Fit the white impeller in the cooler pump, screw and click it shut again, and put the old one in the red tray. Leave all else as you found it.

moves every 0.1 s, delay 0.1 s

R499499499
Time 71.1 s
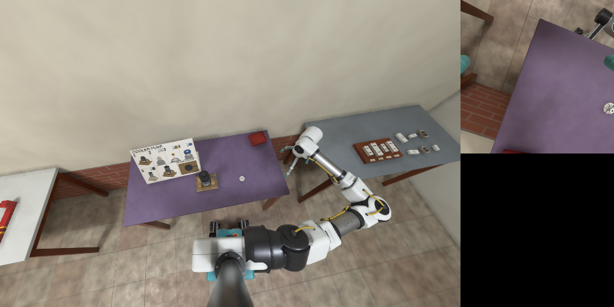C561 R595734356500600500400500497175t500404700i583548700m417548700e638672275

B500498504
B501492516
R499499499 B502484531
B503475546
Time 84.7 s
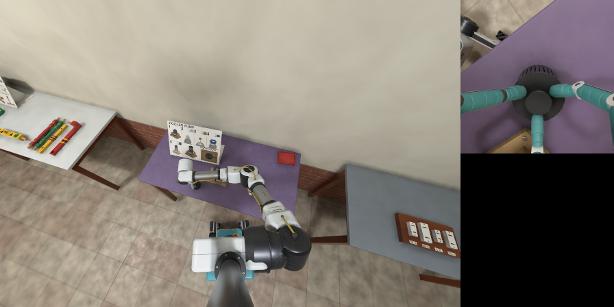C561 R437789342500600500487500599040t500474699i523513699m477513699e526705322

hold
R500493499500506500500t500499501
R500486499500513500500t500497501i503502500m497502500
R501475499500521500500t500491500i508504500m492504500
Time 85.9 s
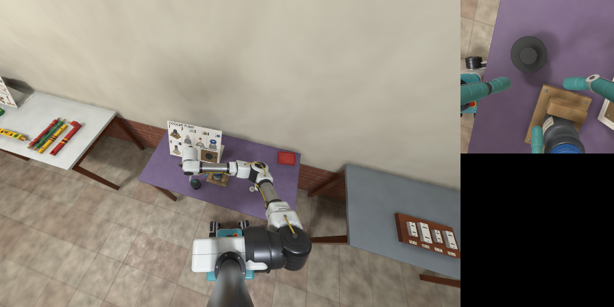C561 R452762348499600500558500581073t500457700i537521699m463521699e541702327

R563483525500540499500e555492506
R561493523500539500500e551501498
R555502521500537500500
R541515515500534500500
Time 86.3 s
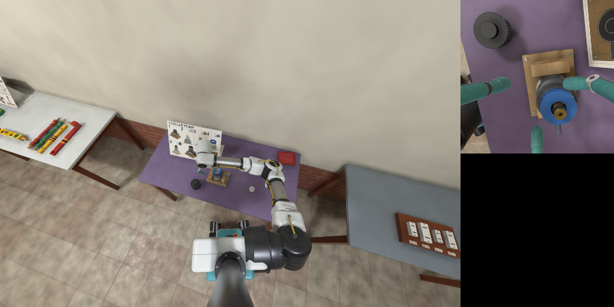C561 R471758356499600500586501550073t500457700i537521699m463521699e557701328

R526525510500530499500
R512529504500524499500
R504528501500518499500
R500522500
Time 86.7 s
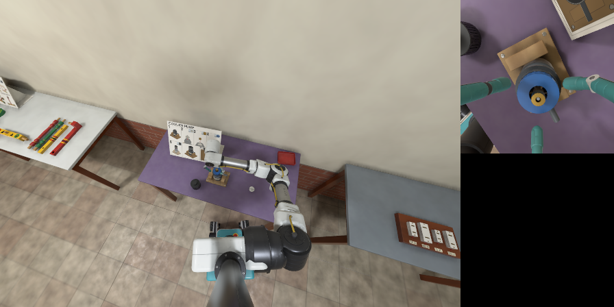C561 R477766359500600500597500524073t500457700i537521699m463521699e561707324

R499516499t500503500i498499500m502499500
R499510499t500505500i496498500m504498500
R499505498500501500500t500505500i496498500
Rt500505500i496498500m504498500
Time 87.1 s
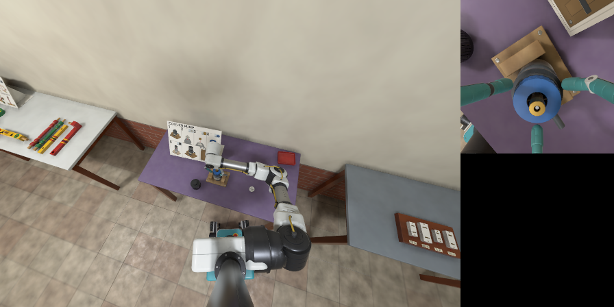C561 R477771359500600500598500520065t500462700i534519700m466520700e561709323

Rt500505500i496497500m504497500
Rt500505500i496497500m504497500
Rt500505500i496497500m504497500
Rt500501500i499500500m505498500
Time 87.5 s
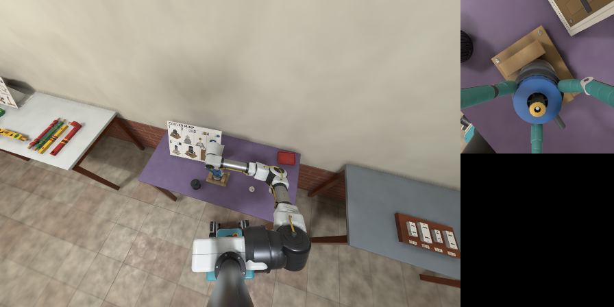C561 R477771359500600500598500519056t500466700i530517700m471517700e561709323

Rt500505499i494497499m506497499
Rt500516496i480489495m519489495
Rt500526492i468481489m531482489
R499499500500496500500t500529491i464479487m535480487
R500499500500477500500e504490507
R500499500500454500500i465478487
R500498499500435500500i467476487
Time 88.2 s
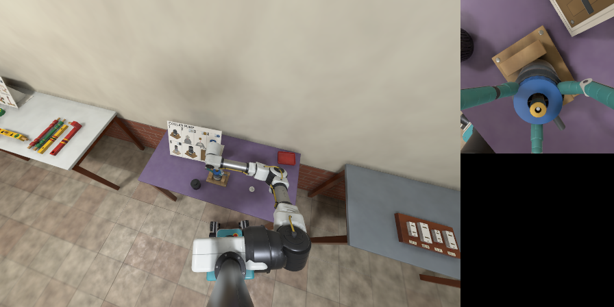C561 R477771359500600500596500529052t500469699i526519699m470514699e562707324

R500498498500425500500i471474487m538485487e508475513
R500498498500422500500i472473487m539486487
R500498499500420500500
R499498500500420500500i467477487m535482487e505474512
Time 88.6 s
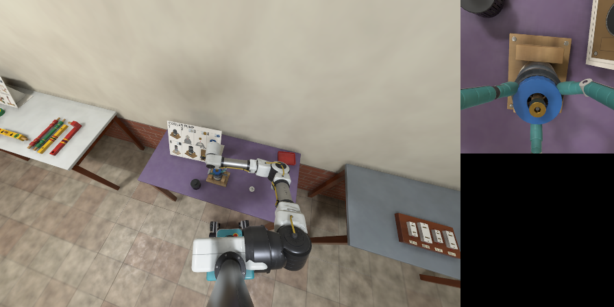C561 R477771359500600500550500587052t500469699i529516699m473516699e564700328

R498498500500420500500
R498498500500420500500
R498498500500420500500
R498498500500420500500e502477509
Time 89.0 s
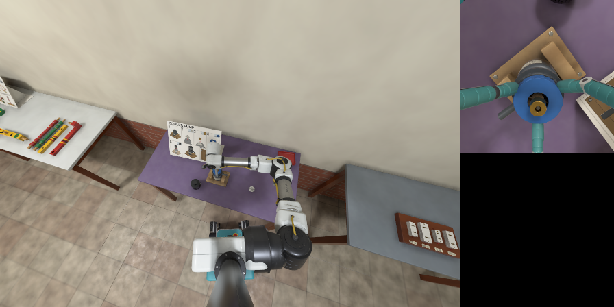C561 R477770359500600500469500595052t500468699i529516699m473516699e564693331

R498498499500420500500
R498498499500420500500i465478486m533481487
R498498499499420500500
R498498499500420500500e500481506
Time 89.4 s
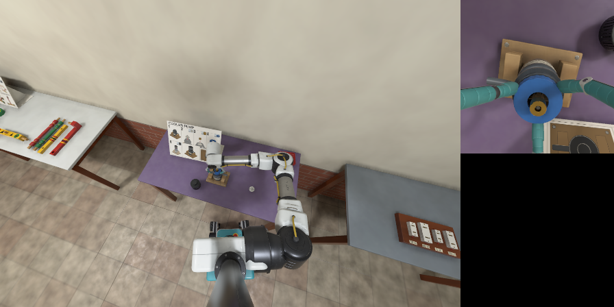C561 R477770359500600500409500541052t500468699i529516699m473516699e565686333

R498498498500420500500
R498498498500420500500
R498498498500420500500e499482505
R499498498500420500500
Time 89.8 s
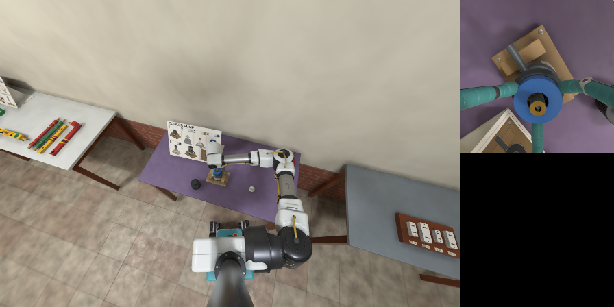C561 R477770359500600500408500460052t500468699i529517699m473516699e564681335

R499498498500420500500
R499498498500420500500e499483504
R499498498500420500500
R499498498500420500500
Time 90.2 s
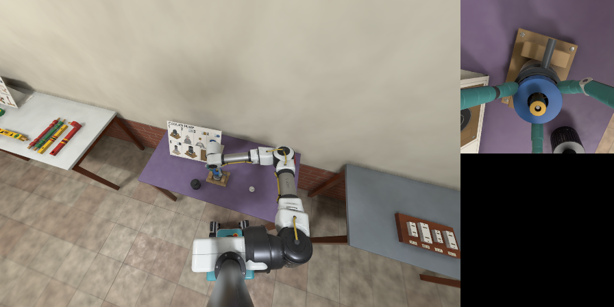C561 R477770358500600500468500405052t500468699i529517699m473516699e563676336

R499498498500420500500
R500498498501420500500e498485503
R500498499501421500500
R500498499501421500500
